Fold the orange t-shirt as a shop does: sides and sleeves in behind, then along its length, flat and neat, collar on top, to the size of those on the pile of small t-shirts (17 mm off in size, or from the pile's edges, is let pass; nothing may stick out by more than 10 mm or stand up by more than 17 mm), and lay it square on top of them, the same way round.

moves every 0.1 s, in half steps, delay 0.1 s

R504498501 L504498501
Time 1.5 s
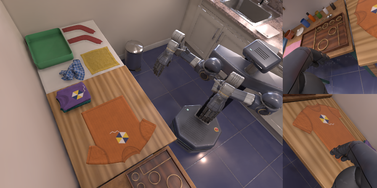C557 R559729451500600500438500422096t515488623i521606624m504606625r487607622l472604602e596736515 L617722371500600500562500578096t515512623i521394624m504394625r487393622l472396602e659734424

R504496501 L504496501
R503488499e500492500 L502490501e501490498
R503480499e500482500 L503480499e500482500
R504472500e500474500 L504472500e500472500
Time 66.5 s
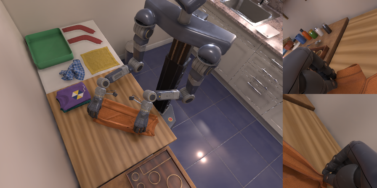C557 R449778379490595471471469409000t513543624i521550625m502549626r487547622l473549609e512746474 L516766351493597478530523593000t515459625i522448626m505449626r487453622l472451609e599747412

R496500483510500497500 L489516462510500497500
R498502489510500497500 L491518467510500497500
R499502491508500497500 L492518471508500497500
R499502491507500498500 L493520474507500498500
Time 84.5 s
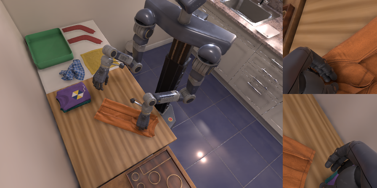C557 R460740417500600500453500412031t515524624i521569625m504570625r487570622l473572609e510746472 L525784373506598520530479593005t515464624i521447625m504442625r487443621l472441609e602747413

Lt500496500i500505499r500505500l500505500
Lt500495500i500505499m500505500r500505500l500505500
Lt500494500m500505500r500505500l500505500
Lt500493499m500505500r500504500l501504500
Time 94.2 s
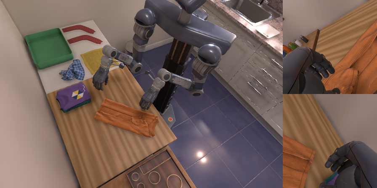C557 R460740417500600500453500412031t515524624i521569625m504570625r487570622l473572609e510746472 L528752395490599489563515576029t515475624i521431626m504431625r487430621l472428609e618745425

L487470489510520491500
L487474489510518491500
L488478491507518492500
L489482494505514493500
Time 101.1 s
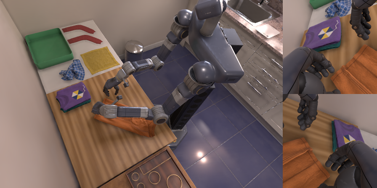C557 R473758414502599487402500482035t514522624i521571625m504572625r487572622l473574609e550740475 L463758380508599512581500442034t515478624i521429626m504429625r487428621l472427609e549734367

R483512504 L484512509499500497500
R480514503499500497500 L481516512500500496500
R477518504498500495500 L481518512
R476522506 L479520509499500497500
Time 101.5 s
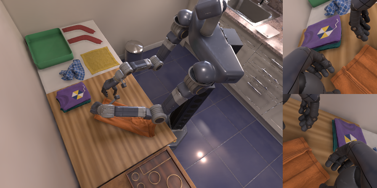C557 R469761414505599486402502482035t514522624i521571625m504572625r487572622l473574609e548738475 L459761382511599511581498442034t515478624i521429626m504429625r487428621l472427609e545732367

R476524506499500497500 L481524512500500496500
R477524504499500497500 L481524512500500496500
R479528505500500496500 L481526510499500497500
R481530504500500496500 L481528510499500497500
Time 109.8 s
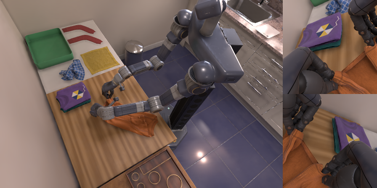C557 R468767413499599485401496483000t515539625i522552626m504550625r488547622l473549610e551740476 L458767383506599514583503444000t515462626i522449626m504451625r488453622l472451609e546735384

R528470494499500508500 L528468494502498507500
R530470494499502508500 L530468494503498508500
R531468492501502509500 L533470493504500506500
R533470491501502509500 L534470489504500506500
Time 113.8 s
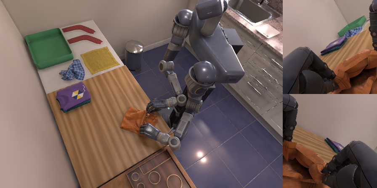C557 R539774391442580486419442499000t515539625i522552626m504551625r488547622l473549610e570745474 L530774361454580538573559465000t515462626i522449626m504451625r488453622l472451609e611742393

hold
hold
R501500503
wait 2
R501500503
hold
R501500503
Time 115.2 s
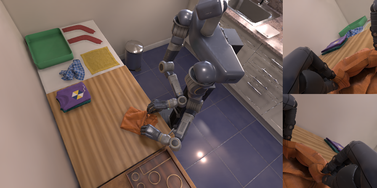C557 R540775391441580486420440499000t515539625i522552626m504551625r488547622l473549610e570745473 L531775360453580538573559466000t515462626i522449626m504451625r488453622l472451609e611742393

R511508500500502506500 L511510498502500505500e514496492
R513508499500502504500 L511510498502498505500e511496493
R513510499500502504500 L511508498502498505500e510498495
R511510498500502504500 L513508499502500505500e509498493
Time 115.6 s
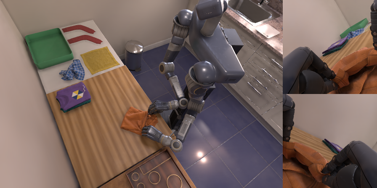C557 R543777390437577487422437501000t515539625i522552626m504551625r488547622l473549610e571744469 L533777359449577539570563468000t514462626i522449626m504451625r488453622l472451609e614742392

R511510500500502504500 L511508498500500504500e509496493
R511508500500500506500 L511510498501500503500e508496495
R509506499 L509508499503498503500e503498497
R506504500499502502500 L508504501
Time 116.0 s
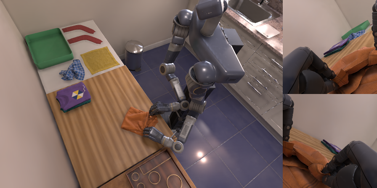C557 R545779389434574488425434501000t515539625i522552626m504551625r488547622l473549610e571743466 L536779359447574540569566469000t514462626i522449626m504451625r488453622l472451609e615741390

R504502501499502502500 L504502501499500502500
L502500501
hold
hold
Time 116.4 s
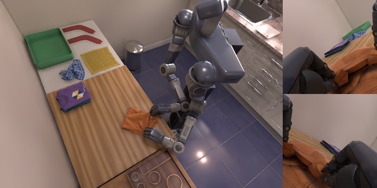C557 R545780389433573488426433502000t515539625i522552626m504551625r488547622l473549610e571743465 L536780358445574540568567469000t514462626i522449626m504451625r488453622l472451609e615741391

hold
hold
hold
R501500503
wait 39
R504500501 L504500501
R509500499 L509500499
R511500498 L513500499
R513500499500498500500 L514500497
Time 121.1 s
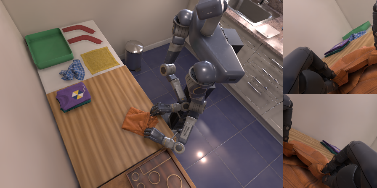C557 R547780389433574488426433502000t515539625i522552626m504551625r488547622l473549610e572742464 L538780358446574540568567469000t514462626i522449626m504451625r488453622l472451609e615741391

R513502499 L514502497e508498495
R515502499 L513502499e514496492
R516500497 L516502497e516494491
R514502497 L517500496e514494490
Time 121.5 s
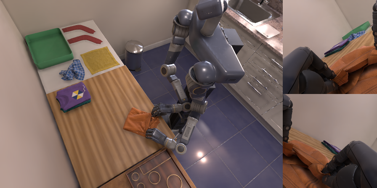C557 R550781388433574487426433501000t515539625i522552626m504551625r488547622l473549610e573742463 L540780357445574540568567469000t514462626i522449626m504451625r488453622l472451609e618740389

R513502499 L514500497e509496493
R513500499500498500500 L513502499
R511500500 L511502498
R509502499 L509500499
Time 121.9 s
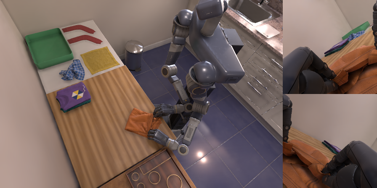C557 R552781387433574487426433501000t515539625i522552626m504551625r488547622l473549610e574741462 L543781356445574540568567469000t514462626i522449626m504451625r488453622l472451609e619739389

hold
L502500501
hold
hold
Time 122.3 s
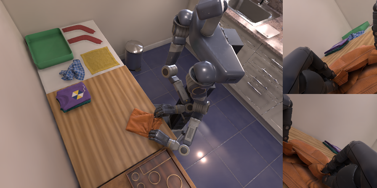C557 R553781387434574487426433501000t515539625i522552626m504551625r488547622l473549610e574741461 L544781355445574540568567469000t514462626i522449626m504451625r488453622l472451609e620739388

hold
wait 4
R497490503 L494490504
R492480503499500497500 L492480505499500497500
R489474507500500496500 L489474507498500495500
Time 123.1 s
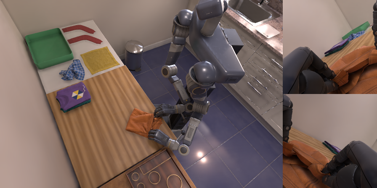C557 R553780387434574487426433501000t515539625i522552626m504551625r488547622l473549610e574741461 L543780356446574540568567469000t514462626i522449626m504451625r488453622l472451609e620739389

R487470506500498494500 L487470506498500495500
R485468505500498494500 L486468508498500495500
R485466505500500494500 L486466510498500495500
R485462505500500494500 L485462507498500495500
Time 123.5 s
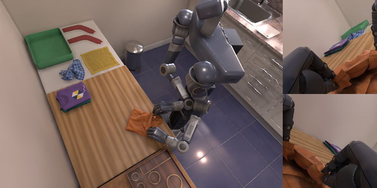C557 R549772388438578486422438500000t515539625i522552626m504551625r488547622l473549610e571743467 L540772357449577538571562468000t514462626i522449626m504451625r488453622l472451609e621738390

R485460507498498493500 L485460507496500494500
R485460507498498493500 L485458507497500492500
R485460507500500494500 L484458509497500492500
R485458505501500492500 L483458506496500494500e504498491
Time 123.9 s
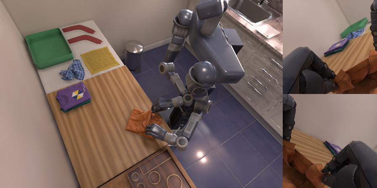C557 R546764389443581486418442499000t515539625i522552626m504551625r488547622l473549610e570744470 L537763358454581536575557466000t514462626i522449626m504451625r488453622l472451609e622738389

R485460505499498491500 L485460507497500492500e502500488
R487462506499498491500 L487460506497498492500
R489462507501500492500 L487462506497498492500
R490464505500500494500 L489464507496500494500
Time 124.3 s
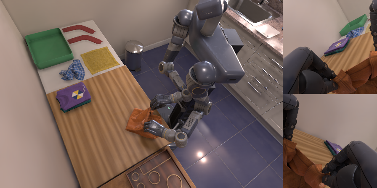C557 R543756390449585485415448498000t515539625i522552626m504551625r488547622l473549610e569744471 L534756359458584534578552465000t514462626i522449626m504451625r488453622l472451609e622738387

R490468505500500494500 L489468507498500495500
R492474505500500494500 L492472505498500495500
R494478504500500496500 L494476504498500495500
R497486503
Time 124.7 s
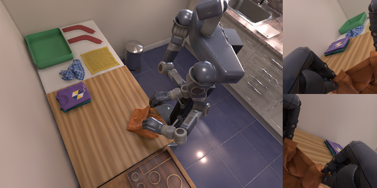C557 R541750390453587485412452498000t515539625i522552626m504551625r488547622l473549610e568744470 L532749360462587532580548464000t514462626i522449626m504451625r488453622l472451609e619740385

L501496503
hold
hold
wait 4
R511502500 L509500499
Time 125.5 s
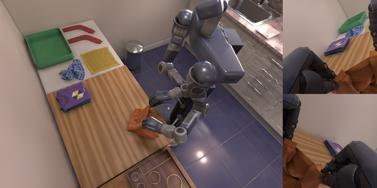C557 R541749390453587485412453498000t515539625i522552626m504551625r488547622l473549610e568744469 L531748360463587532580547464000t514462626i522449626m504451625r488453622l472451609e618740385

R518504498499498502500 L516504497501500503500
R523506496500498504500 L523506496502500505500
R525510497500500506500 L526508495502500505500
R525512497498502506500 L526510495500500504500
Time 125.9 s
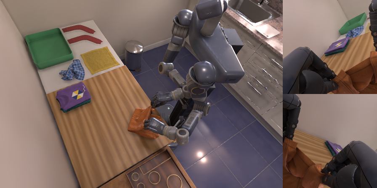C557 R545750389451586485413451497000t515539625i522552626m504551625r488547622l473549610e569743469 L535750359461586533579550465000t514462626i522449626m504451625r488453622l472451609e620739386

R523514496500500504500 L526514495500500504500e528486500
R524518494500500504500 L524518494502502505500e537480493
R523520496500500504500 L523520496e525484497
R521522495500500504500 L521522495503500503500e512492507
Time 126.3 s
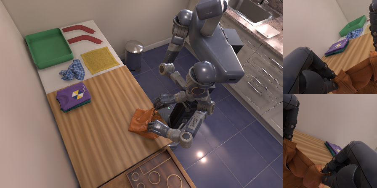C557 R550754388448584485415447498000t515539625i522552626m504551625r488547622l473549610e569743467 L540753357458584534577553465000t514462626i522449626m504451625r488453622l472451609e626736386

R519524496499500504500 L520524497502500505500
R518526498499500504500 L519526496
R516528497 L516526497501500503500
R514526497499500502500 L513526499501500503500
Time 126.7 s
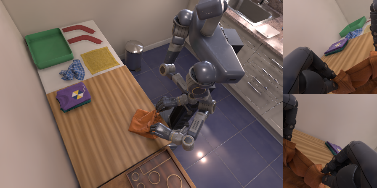C557 R553759387445582485417444498000t515539625i522552626m504551625r488547622l473549610e571743465 L544759356456582535576555465000t514462626i522449626m504451625r488453622l472451609e628735388

R511524500499500504500 L511526498501500503500
R508522501 L509524499
R506518500 L506518500
R504510501 L504510501
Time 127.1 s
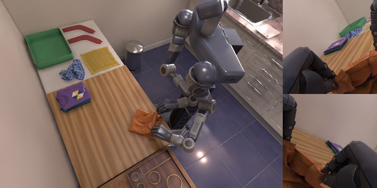C557 R556765386444581485418443498000t515539625i522552626m504551625r488547622l473549610e572742464 L547765355454581536575557466000t514462626i522449626m504451625r488453622l472451609e627735389

hold
hold
hold
R502508501501500503500 L502506501501500503500
R504516501500500504500 L504514500
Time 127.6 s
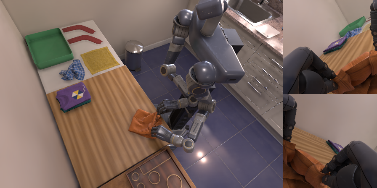C557 R556766386444581485418443498000t515539625i522552626m504551625r488547622l473549610e572742464 L547766355454581536575557466000t514462626i522449626m504451625r488453622l472451609e627735389

R506518500500498504500 L506518500500500504500
R506522500500500504500 L506522500502500505500
R506526502499500504500 L506526500502500505500
R506526502499500504500 L507528498502500505500
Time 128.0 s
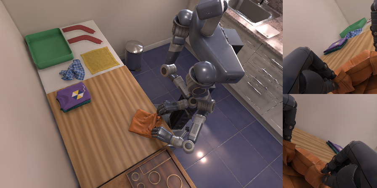C557 R557770386441579485420440498000t515539625i522552626m504551625r488547622l473549610e573742463 L548770355452579537573560467000t514462626i522449626m504451625r488453622l472451609e626735389

R506528500500500506500 L507528498
R504528500500500506500 L507526498500500504500
R506526500500500504500 L508526501502500505500
R506524502500500504500 L508524501503500503500
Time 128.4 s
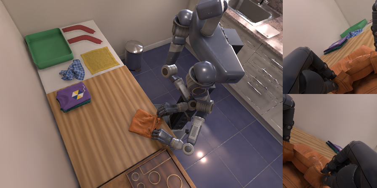C557 R558777385437576485423436498000t515539625i522552626m504551625r488547622l473549610e574741461 L549777354448576539570564468000t514462626i522449626m504451625r488453622l472451609e624737388

R504520501 L504520500501500503500
R504516501499500502500 L504516500501500503500
L502508501499500502500
hold
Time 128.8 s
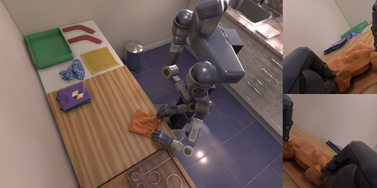C557 R559781385436575485424435498000t515539625i522552626m504551625r488547622l473549610e575741460 L550781354447575540569566469000t514462626i522449626m504451625r488453622l472451609e623738387

hold
R499500502 L501500503
Ri499489496
Rt501510496i499495498m501501499r499505501l499504500 Lt502488495i499504498m500498499r499495500l499495501
Rt500497499i499507500m500510500r500510500l498511501 Lt501502498i500492500m500489500r499487500l498488501
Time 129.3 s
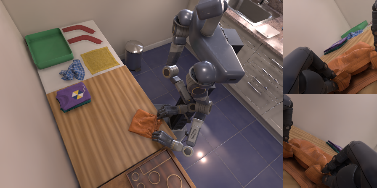C557 R559781385436575485424435498000t515539625i522552626m504551625r488547622l473549610e576741459 L550781354447575539569566469000t514462626i522449626m504451625r488453622l472451609e623738388

Rt500487500i499515499m500513500r499522502l498519501 L500498500499500497500t501512499i499486500m500482500r499480500l499480500
R499498502499500497500t501485500i499516499m500512499r500516500l500516500 L499496502t501514499i499483500m500484500r500484500l500482500
R499496502i500512499m500510500l501509499 L501496503499500497500t500513500i500485499m500490500r501489500l501490499
R499496502501500498500t500495500i500504500r501504499l502505499 Lt500505500i500493499r501496500l501496499
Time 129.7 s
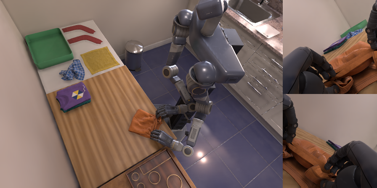C557 R559781385437576484423436498026t515526624i521568625m504565625r487567622l472568610e575741460 L550781354448576539570564468025t515474624i521433626m504433625r487433622l471430610e623737388

R501498503501500496500l501503499 L499498502499500497500i500498500l501499499
L499498502
R500498500499500497500t500501500 L499498502499500497500
Le508496497
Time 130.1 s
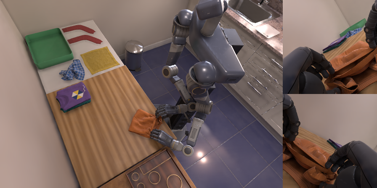C557 R559781385438577485422437498029t515525624i521568625m504568625r488569622l473571609e575741460 L550780354449577539571563468028t515475624i521431626m504432625r487431622l472430609e624737388

R499498502501500498500 L501498503499500497500
R501498503501500498500 L501496503
hold
hold
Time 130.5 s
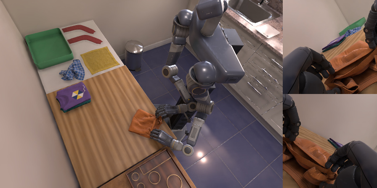C557 R559780385439578485421438498028t515525624i521568625m504568625r488569622l473571609e575741461 L550780354450578538572562468028t515475624i521431626m504432625r487431622l472430609e625737387

hold
R506490500499500497500 L507490498498500499500
R515480499500498496500 L515480495497502497500
R518474498500498494500 L517474494496502494500
R518472498501498492500 L517472496497502492500
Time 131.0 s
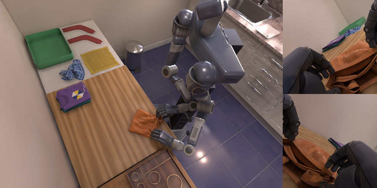C557 R560778385441579484420440498028t515525624i521568625m504568625r488569622l473571609e575741461 L552778353451579537572560467028t515475624i521431626m504432625r487431622l472430609e626736387

R511470500500498489500 L510470497495502490500
R503468503501498487500 L502468501494504487500
R498468506500496483500 L497466503493504485500
R496466505501496479500 L495466502492504482500
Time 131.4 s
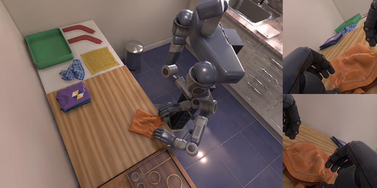C557 R563772384448584484416447496028t515525624i521568625m504568625r488569622l473571609e574742462 L554772352459584535576553463028t515475624i521431626m504432625r487431622l472430609e629734387

R495466507502496477500 L491466501490504481500
R495468509503494475500 L492468499489504479500
R493468508501494475500 L489468500487504478500
R491468507500494477500 L487466499487506478500
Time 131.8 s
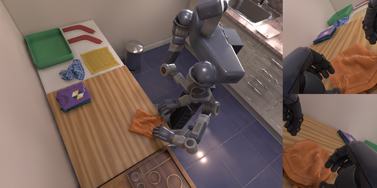C557 R563764386467593483407465491028t515525624i521568625m504568625r488569622l473571609e572743466 L553764351476593529583536456028t515475624i521431626m504432625r487431622l472430609e632732381

R488468508502494477500 L487468501489506479500
R488468510504496478500 L482470502490504481500
R482470513503496480500 L477470504489504483500e493494444
R478474513503496482500 L473472505489506483500e489492438
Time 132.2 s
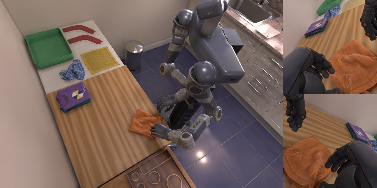C557 R560757387484597484402482487028t515525624i521568625m504568625r488569622l473571609e571743467 L550757351492597521585518450028t515475624i521431626m504432625r487431622l472430609e631731369

R477476515503496482500 L470474506490506486500
R477478515502494484500 L470478506492504486500
R480480514503496486500 L474480505492504488500
R483484511502498488500 L479484505493504491500
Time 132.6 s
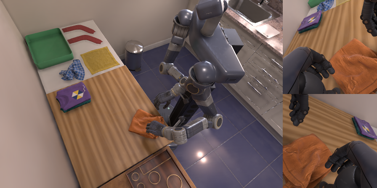C557 R556752390498599486402496483028t515525624i521568625m504568625r488569622l473571609e569743468 L544752351504599514584504446028t515475624i521431626m504432625r487431622l472430609e626729356

R491490507 L488490504
L497496503498500499500
R501500503500500500500
hold
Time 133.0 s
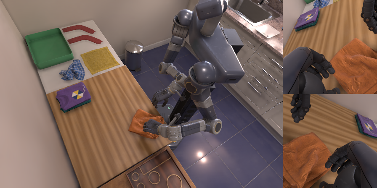C557 R554750391502599486402500482028t515525624i521568625m504568625r488569622l473571609e569743468 L541750352508599512583500445028t515475624i521431626m504432625r487431622l472430609e624729352

hold
hold
R492500505t500498500i500502500m500501500r500501500l500502500 L492500505t500501500i500499500m500498501r500498500l500498500
R481502512 L480498507
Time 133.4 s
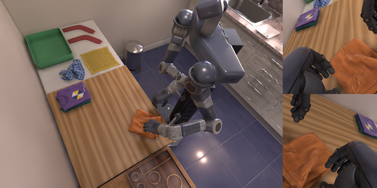C557 R553751392503599486402500482028t515525624i521568625m504569625r488569622l473571609e569743468 L541750352508599512583500445028t515475624i521431626m504432625r487431622l472429609e623729352

R473502515499500497500i500501500m500501500 L471498508
R468504518 L466500511497500501500t500501500
R465504519499500497500 L462500511
R462504520500500496500 L460498510499500502500
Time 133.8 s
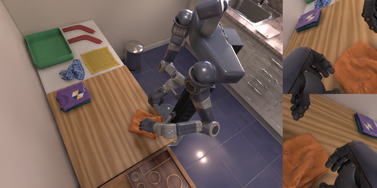C557 R547752395504599486402502482031t515524624i521570625m504569625r488570622l473573609e569744471 L534750353507599511583500445030t515476624i521430626m504430626r487429622l472428609e619729349

R461504519 L458498510
R460506521499500497500 L458498510497500501500
R461506519497500497500 L459498512
R462504520499500497500 L461498513
